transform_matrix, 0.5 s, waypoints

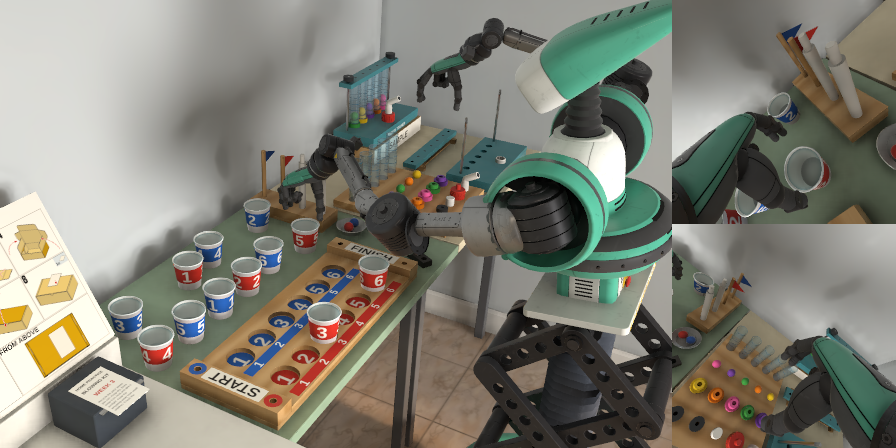R 491 -422 308, 6 0 -100, 100 0 6, 82, tips 15 -1 124, 24 95 125, 6 95 126, -10 41 66, -22 39 60. L 672 -57 111, 1 0 -100, -99 13 0, 83, tips 15 2 124, 24 -95 125, 6 -95 125, -10 -40 66, -21 -39 59. Base. Camera -199 1362 998, 42 -77 -49, -87 -49 2
right matrix: -0.003 0.998 0.057 0.491 1.000 0.003 -0.005 -0.422 -0.005 0.057 -0.998 0.308; gripper: 0.082; thumb: 0.015 -0.001 0.124; index: 0.024 0.095 0.125; middle: 0.006 0.095 0.126; ring: -0.010 0.041 0.066; little: -0.022 0.039 0.060
left matrix: -0.127 -0.992 0.006 0.672 -0.992 0.127 0.005 -0.057 -0.005 -0.005 -1.000 0.111; gripper: 0.083; thumb: 0.015 0.002 0.124; index: 0.024 -0.095 0.125; middle: 0.006 -0.095 0.125; ring: -0.010 -0.040 0.066; little: -0.021 -0.039 0.059
base: 0.000 0.000 0.000

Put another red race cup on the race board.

right matrix: -0.003 0.998 0.057 0.491 1.000 0.003 -0.004 -0.423 -0.004 0.057 -0.998 0.308; index: 0.024 0.095 0.126; ring: -0.010 0.041 0.065; little: -0.021 0.039 0.060
left matrix: -0.137 -0.991 0.007 0.668 -0.991 0.137 0.005 -0.061 -0.006 -0.006 -1.000 0.070; index: 0.023 -0.095 0.125; middle: 0.006 -0.096 0.125; little: -0.022 -0.039 0.060
